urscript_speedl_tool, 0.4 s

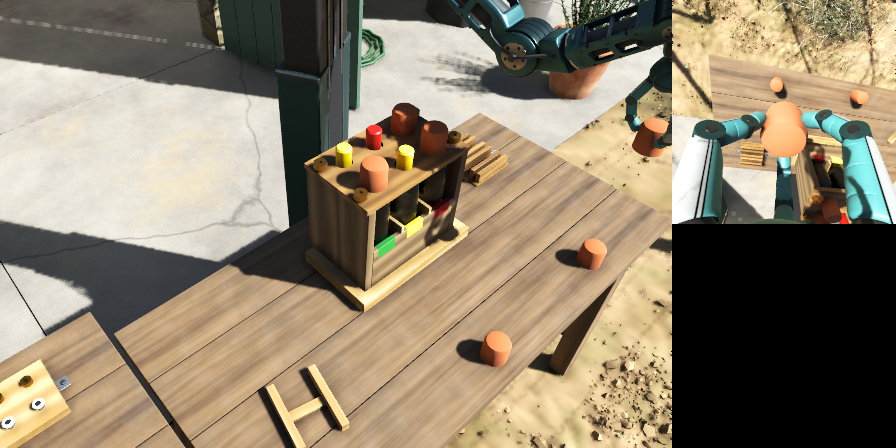R 590 642 862, 0 100 -4, -93 -2 -37, 49, tips 0 -32 152, 28 16 152, -29 17 152. Base. Camera 1037, 0 72 70, 100 0 0

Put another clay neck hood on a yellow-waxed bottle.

speedl(in_tool([0.000, 0.000, 0.000, 0.00, 0.00, 0.00]), a=5)
rq_move(197)
set_thumb([0.000, 0.000, 0.000])
set_index([0.000, 0.000, 0.000])
set_middle([0.000, 0.000, 0.000])
set_base([-0.119, 0.002, -0.095])
